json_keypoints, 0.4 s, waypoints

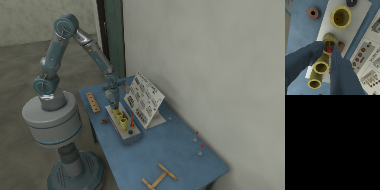R 422 -174 183, 6 2 -100, 100 8 6, 21. Base. Camera 113 -1123 1009, 39 70 -60, 88 -47 1
{"arm": {"points": [415.0, -176.9, 303.1, 401.7, -176.0, 182.1, 442.3, -172.9, 184.5]}, "base": [0.0, 0.0, 0.000]}

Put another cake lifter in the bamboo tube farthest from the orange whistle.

{"arm": {"points": [420.7, -174.1, 349.9, 398.9, -175.7, 229.7, 444.5, -172.1, 230.1]}}
